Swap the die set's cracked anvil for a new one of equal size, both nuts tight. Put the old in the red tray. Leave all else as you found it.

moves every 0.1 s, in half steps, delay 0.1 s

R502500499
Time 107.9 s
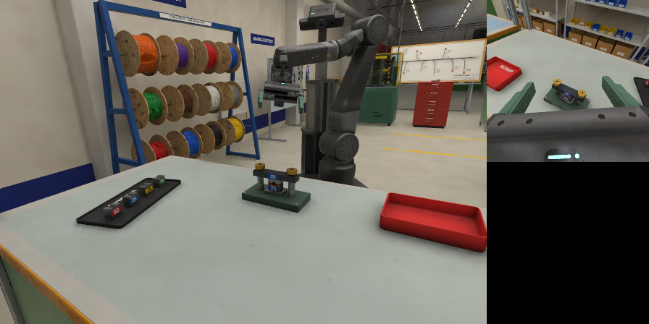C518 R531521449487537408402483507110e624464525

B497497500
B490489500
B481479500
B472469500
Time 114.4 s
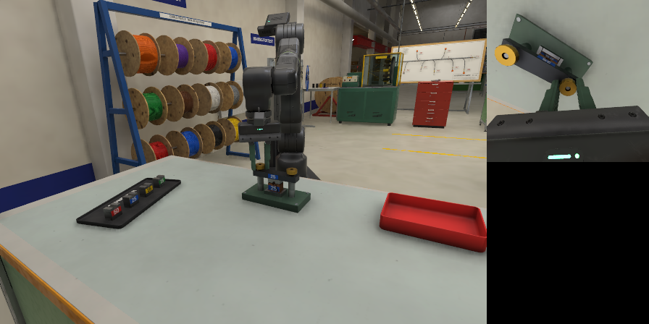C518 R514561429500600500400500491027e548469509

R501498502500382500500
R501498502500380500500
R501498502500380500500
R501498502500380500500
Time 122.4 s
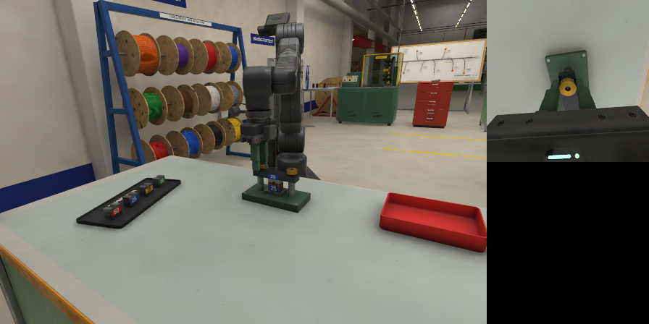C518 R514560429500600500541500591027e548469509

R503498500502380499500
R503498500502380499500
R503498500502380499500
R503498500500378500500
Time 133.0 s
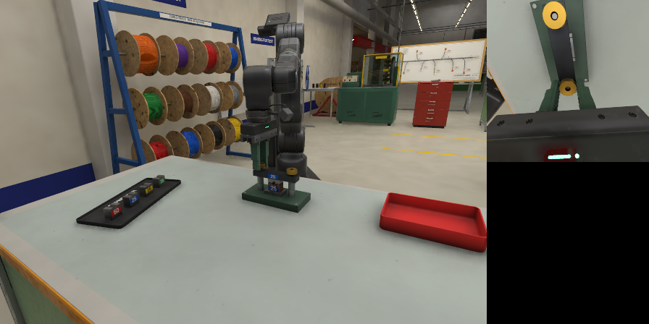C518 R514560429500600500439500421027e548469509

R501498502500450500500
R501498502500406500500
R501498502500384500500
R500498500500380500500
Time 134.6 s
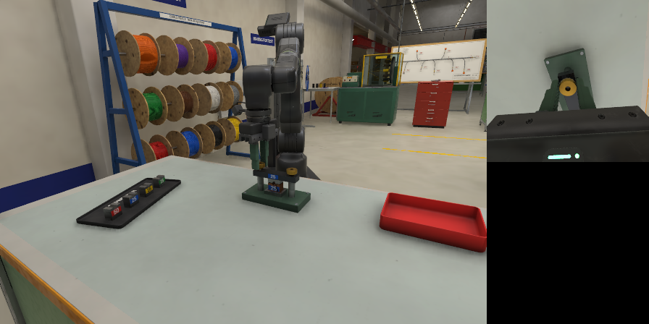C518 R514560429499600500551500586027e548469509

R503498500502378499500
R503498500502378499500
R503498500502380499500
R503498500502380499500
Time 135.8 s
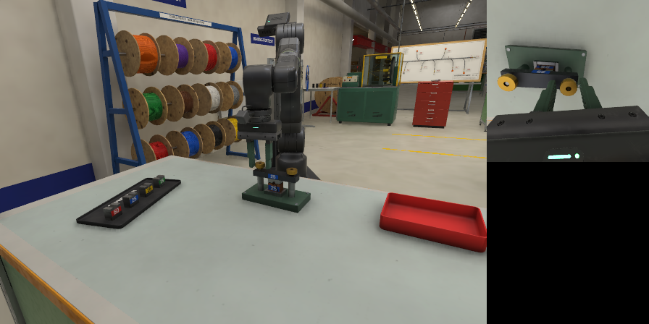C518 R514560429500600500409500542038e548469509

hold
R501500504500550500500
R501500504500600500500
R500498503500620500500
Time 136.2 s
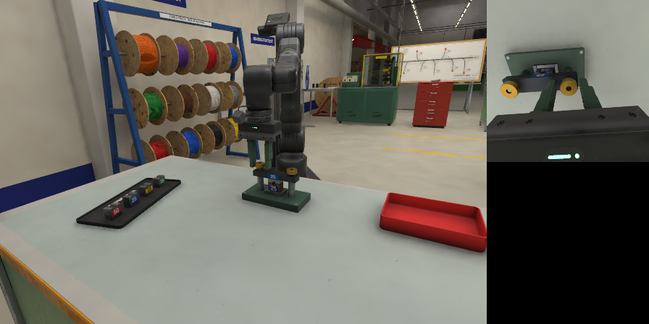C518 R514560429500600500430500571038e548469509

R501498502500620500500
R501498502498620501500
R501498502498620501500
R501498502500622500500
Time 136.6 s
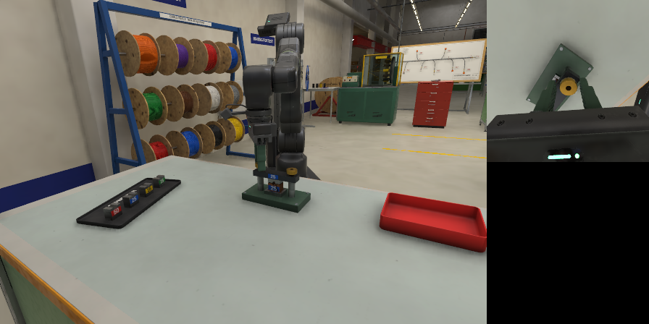C518 R514560429500600500511500599038e548469509

R501498502500622500500
R501498502500620500500
R502498503500620500500
R500500503500620500500
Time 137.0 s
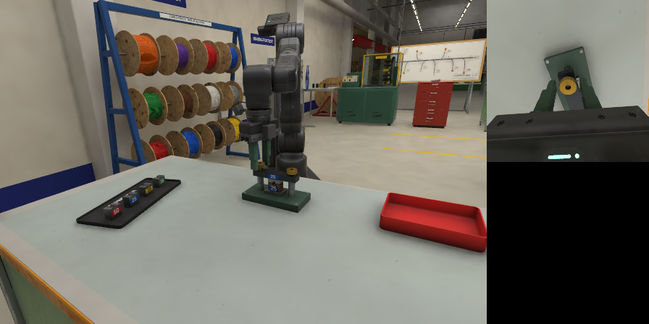C518 R514560429500600500585500553038e548469509

R500500503500620500500
R501498502500620500500
R501498502500622500500
R501498502500622500500
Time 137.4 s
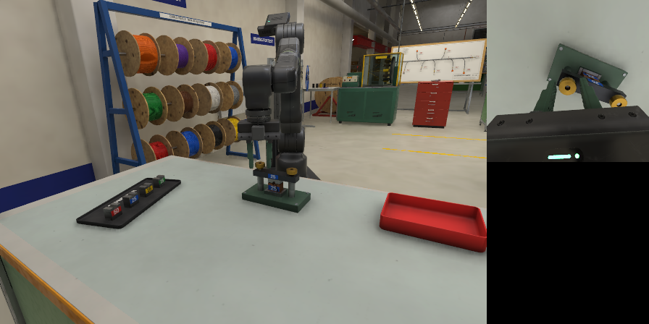C518 R514560429500600500594500466038e548469509

R501498502500620500500
R501498502500620500500
R501500502498620501500
R500500503498620501500
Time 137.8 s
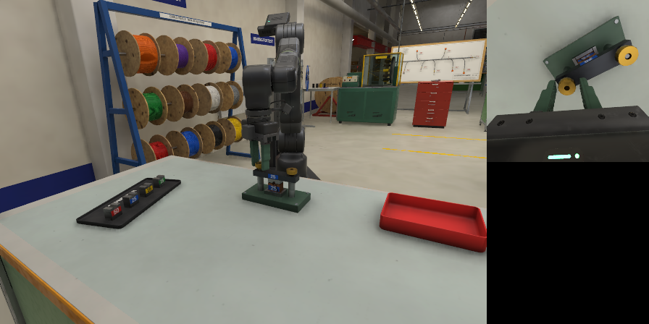C518 R514560429500600500533500405038e548469509

R501498504500620500500
R502498503500622500500
R501498502500614500462
R501498502500570500500
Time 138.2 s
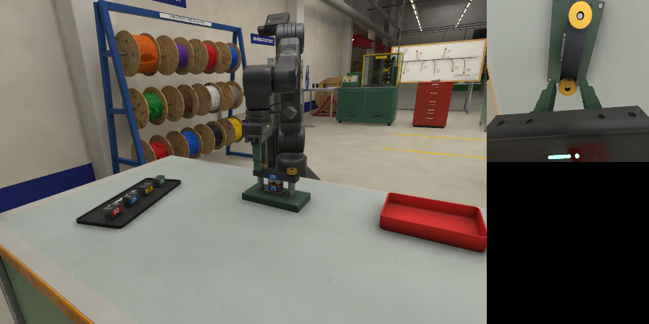C518 R514560429500600500448500415038e548469509

R501498502500526500500
hold
hold
hold
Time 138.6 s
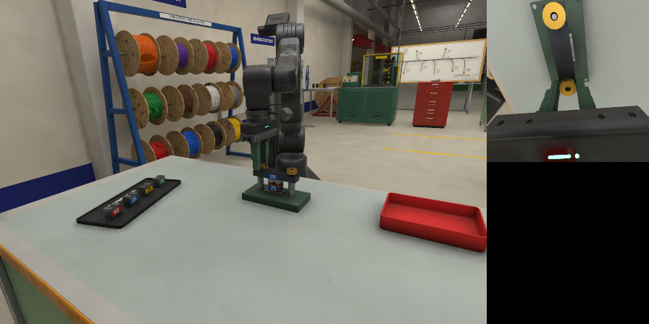C518 R514560429500600500439500421027e548469509

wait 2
R500498503500490500500
R500498503500450500500
R500498503500406500500
R501498502500384500500
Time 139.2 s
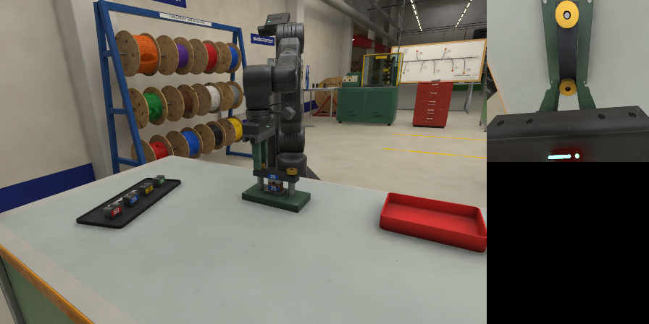C518 R514560429500600500470500404027e548469509

R500498500500380500500
R500498500500380500500
R500498500500378500500
R500498500500378500500
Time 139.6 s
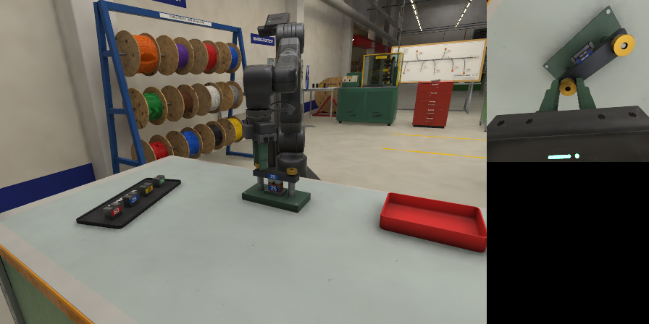C518 R514560429500600500556500417027e548469509

R500498500500380500500
R500498500500380500500
R502498499500378500500
R502498499500378500500
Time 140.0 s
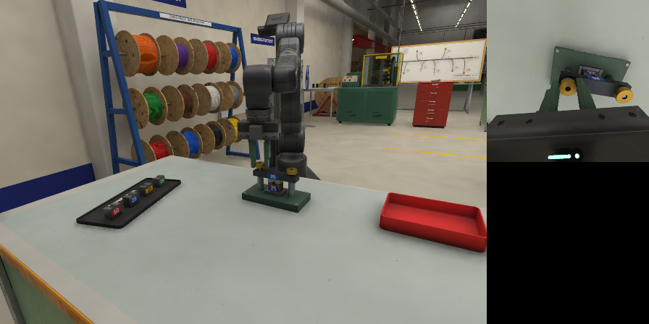C518 R514560430500600500600500492027e548469510

R502498499500380500500
R502498499500380500500
R502498499500380500500
R502498499500380500500
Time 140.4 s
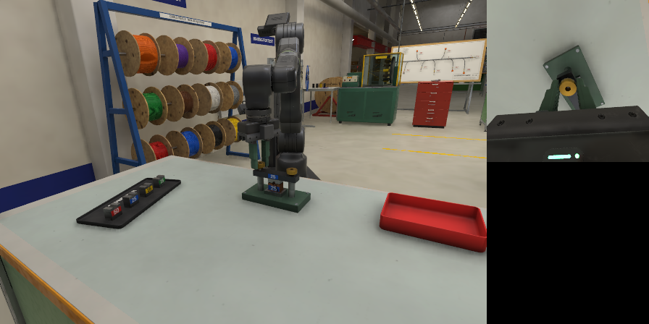C518 R514560430500600500569500573027e548469510

R503496500500378500500
R504496499500378500500
R503494500502380499500
R503494500502380499500
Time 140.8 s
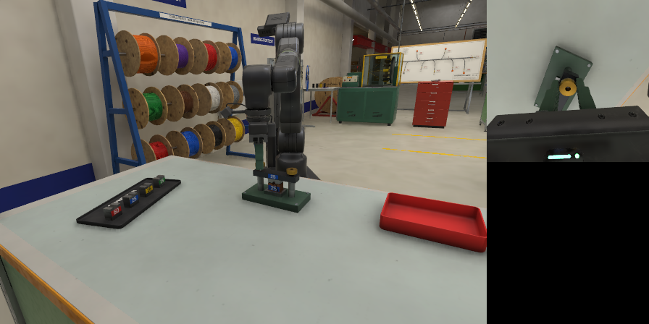C518 R514560429500600500486500599027e548469509

R503492500500378500500
R504492502500378500500
R504490502500388500500
R502492503500430500500
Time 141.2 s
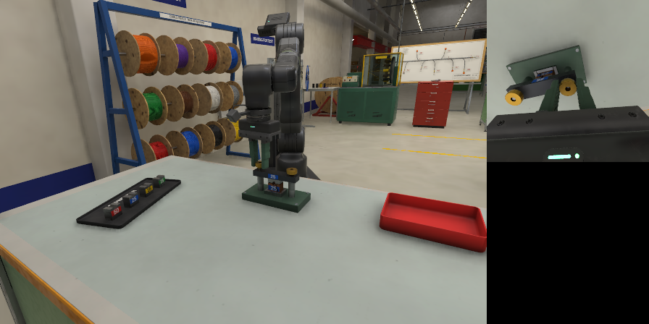C518 R514559429500600500415499552027e548469510

R501498502500474500500
hold
hold
R501486502500516500500
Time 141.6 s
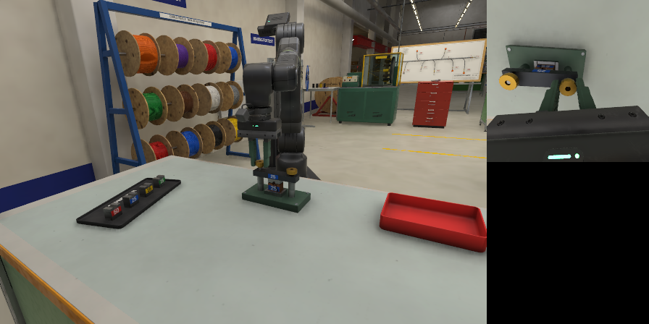C518 R514559429500600500409499542027e548469510

R500476503500534500500
R487474510500560500500
R472482516500582500500
R460490521500594500500
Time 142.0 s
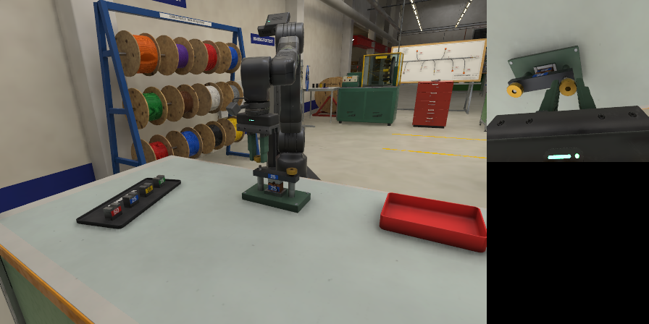C518 R511554430500600500434500575027e547468511

R459494522500596500500
R459500522498598501500
R459504522500598503500
R462514519501598502500
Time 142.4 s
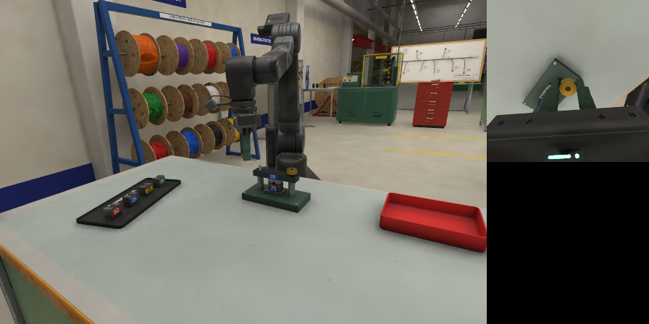C518 R502554435500600500501500600027e544468512

R468526517500598500500
R475536514500598500500
R481540512500598500500
R486542508498598501500
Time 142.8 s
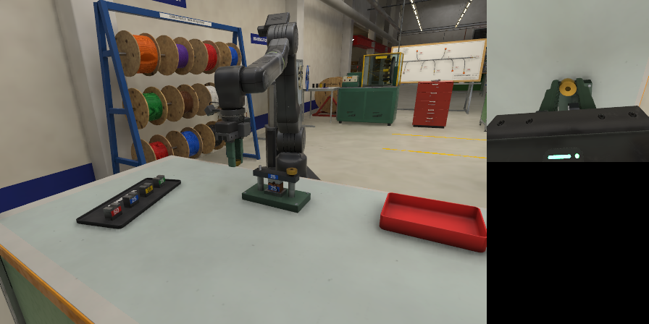C518 R496562437500600500568500574027e541469510

R492544506498598501500
R495544504500598500500
R498546504500598500500
R498546504500598500500
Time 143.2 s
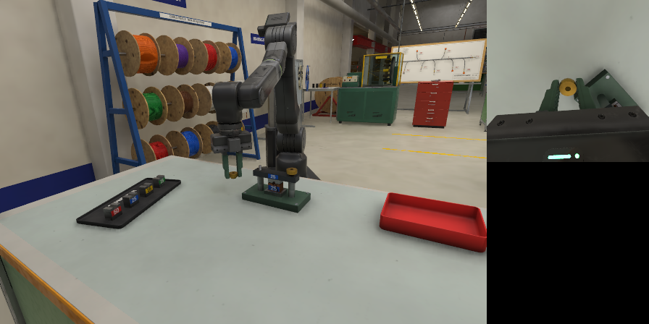C518 R494572438500600500600500509027e539471507

R500544503500592500500
R501536502500570500500
R502528503500546500500
R502516503500524500500
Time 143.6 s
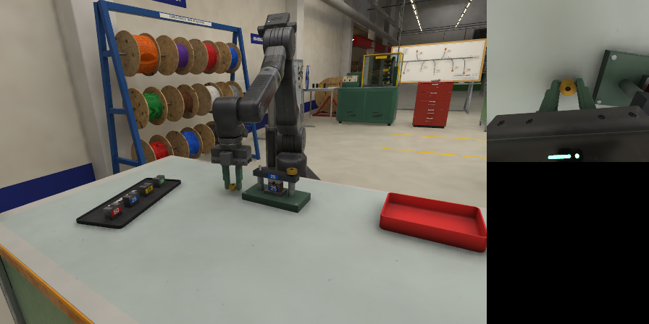C518 R494580438500600500591500458027e538473503

R501506502498508501517
hold
R501500502
hold
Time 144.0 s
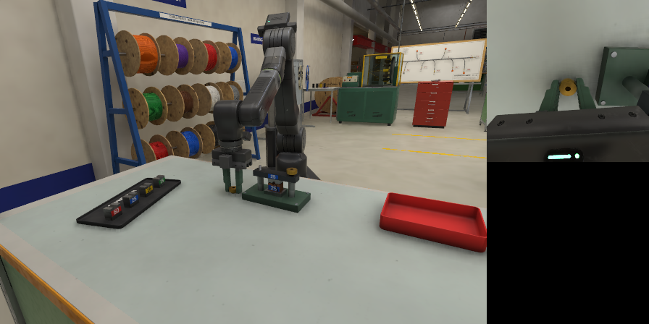C518 R494581438500600500589500454039e538473503

hold
hold
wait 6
R504476502500516500500
R504452502497536500500
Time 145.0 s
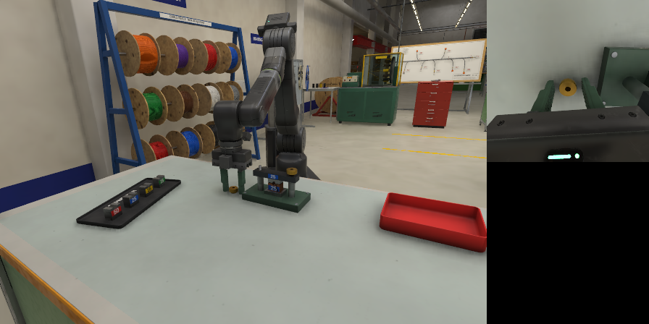C518 R494580438500600500587500451044e538473504

R506422498482562499500
R510402497468582497500
R525390490458592495500
R543396477456596489500
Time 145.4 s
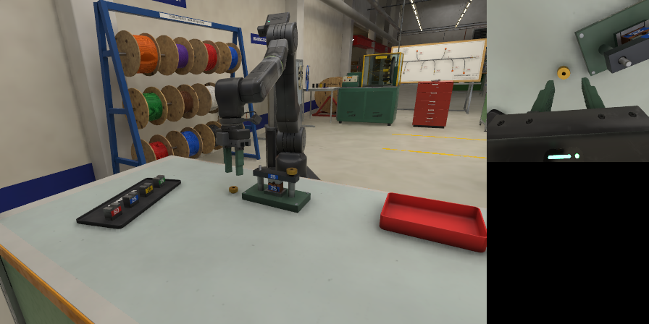C518 R497560437497598480548484414044e545466520

R567424463470594480500
R590456450486592473500
R603482440498594471500
R606498441507594469500
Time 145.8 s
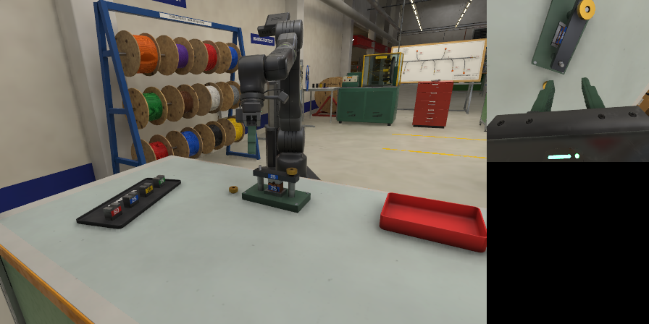C518 R514549427494595470478469407044e551464525

R601512444526596472500
R589522449540596474500
R563538464535596480500
R533546484521592488500
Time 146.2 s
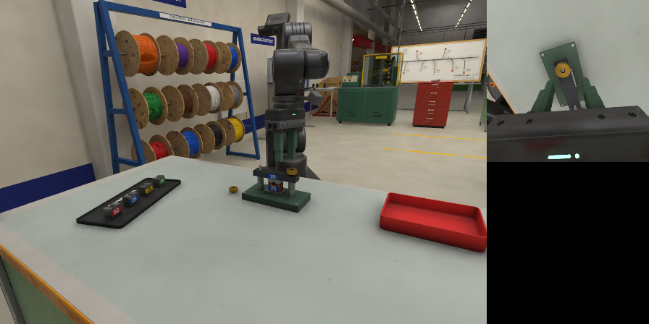C518 R533554416499600496418496442044e554470506

R512538499509572495500
R501526502502548499460
R500514503500526500460
R500506503500508500460
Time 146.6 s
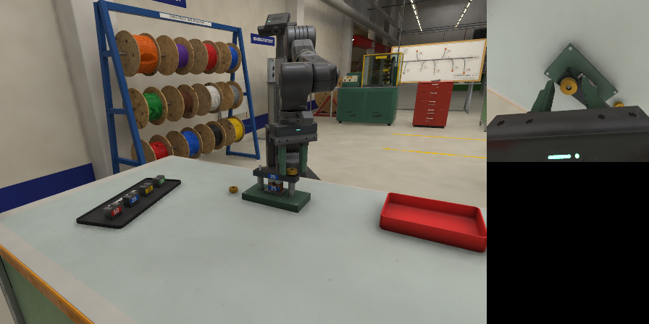C518 R535560416500600500402500478044e554472501

hold
hold
R502498503500500500473
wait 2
R501498502500450500500
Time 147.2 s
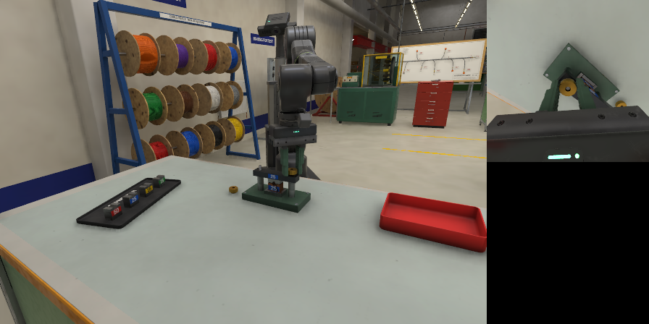C518 R534561416500600500402500478027e554472501

R501496502500402500500
R501496502500382500500
R501496502500380500500
R501496502500380500500
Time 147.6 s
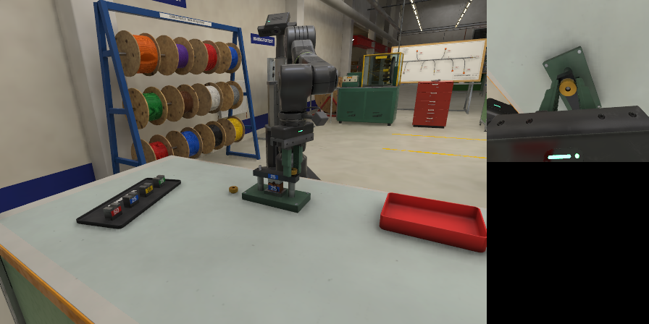C518 R534561416499600500438500421027e554472501

R501496502502380499500
R501496502502380499500
R500496500502380499500
R500496500500380500500
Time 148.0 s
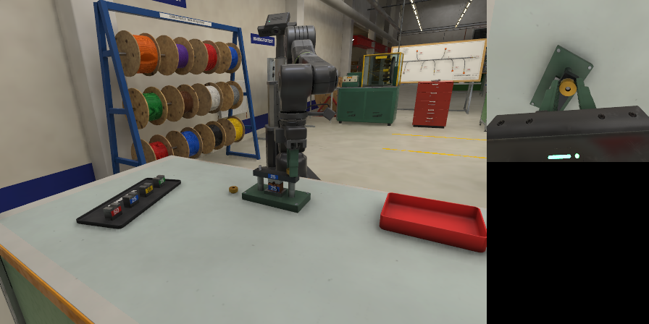C518 R534561416500600500522500403027e554472501

R502496499500380500500
R502496499500380500500
R502496499500380500500
R502496499500380500500
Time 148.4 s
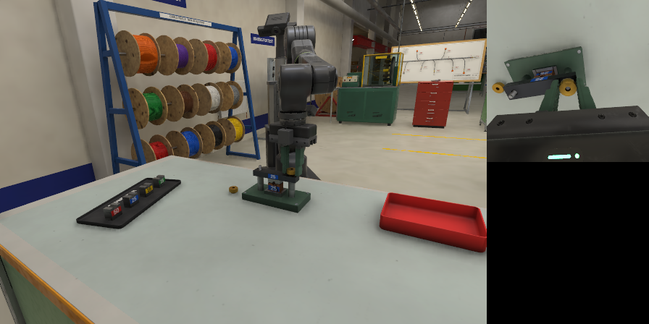C518 R534561416500600500590500456027e554472502

R502496499500380500500
R503496498500380500500
R503496498500380500500
R503496498499380498500
